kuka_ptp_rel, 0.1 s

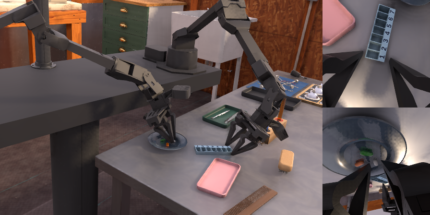R joints 69 64 52 -30 43 58, 354 115 20, 46 27 -84, -50 87 0, 22. L joints 19 55 69 30 69 55, 496 222 13, -31 -39 -87, -78 63 0, 53. Camera 930 -584 489, -62 68 -38, 71 70 9

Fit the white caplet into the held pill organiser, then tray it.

R: GRIP(21.8)
L: PTP_REL {A1 0.00, A2 0.13, A3 -0.19, A4 0.09, A5 0.17, A6 -0.13}
